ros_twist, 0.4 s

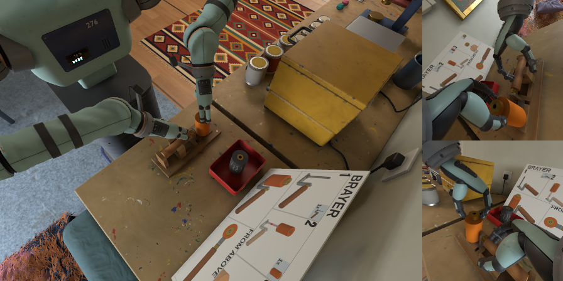R 436 43 101, -27 46 -84, 92 38 -9, 39, tips 13 13 105, 18 65 105, 4 66 105. L 457 130 118, -2 0 -100, -84 53 1, 34, tips 13 -16 104, 18 -63 105, 4 -63 105. Base. Camera 735 -134 644, -32 36 -88, 70 71 4

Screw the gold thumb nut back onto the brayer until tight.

right_twist: {linear: {x: 0.000, y: 0.000, z: 0.000}, angular: {x: 0.00, y: 0.00, z: 0.00}}
right_gripper: {position: 0.039}
right_thumb: {thumb_x: 0.000, thumb_y: 0.000, thumb_z: 0.000}
right_index: {index_x: 0.000, index_y: 0.000, index_z: 0.000}
right_middle: {middle_x: 0.000, middle_y: 0.000, middle_z: 0.000}
left_twist: {linear: {x: -0.001, y: 0.000, z: 0.000}, angular: {x: -0.01, y: 0.01, z: 2.06}}
left_gripper: {position: 0.034}
left_thumb: {thumb_x: 0.000, thumb_y: 0.000, thumb_z: 0.000}
left_index: {index_x: 0.000, index_y: 0.000, index_z: 0.000}
left_middle: {middle_x: 0.000, middle_y: 0.000, middle_z: 0.000}
cmd_vel: {linear: {x: 0.000, y: 0.000}, angular: {z: 0.000}}
